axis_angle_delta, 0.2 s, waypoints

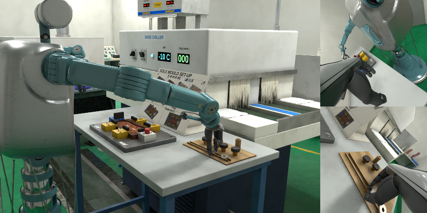R 538 -490 23, 0 0 -100, 94 34 0, 14, tips 15 27 125, 15 68 126, 7 43 74. L 315 321 153, 0 0 -100, 18 98 0, 64, tips 15 -7 124, 21 -87 126, 4 -86 125. Base. Camera -230 -1279 442, 54 81 -23, 83 -55 1

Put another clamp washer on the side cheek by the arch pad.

right position: 0.0 0.0 -0.2; gripper: 0.7; thumb: -0.1 0.4 0.0; index: 0.0 -0.5 0.0; middle: 0.0 0.0 0.0
left position: 0.0 0.0 0.0; gripper: 6.5; thumb: 0.0 0.0 0.0; index: 0.0 0.0 0.0; middle: 0.0 0.0 0.0
base: 0.0 0.0 0.0
